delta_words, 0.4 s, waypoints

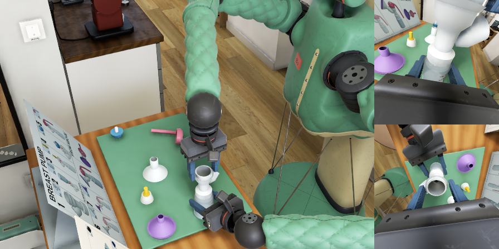R 24 860 845, 0 100 1, -89 0 -45, 59. L 20 977 851, -58 27 77, 80 1 60, 54. Camera 1041, -1 64 77, 100 2 0

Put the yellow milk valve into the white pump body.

R up 12 tipaway 0 L right 0 tipaway 0 close 10
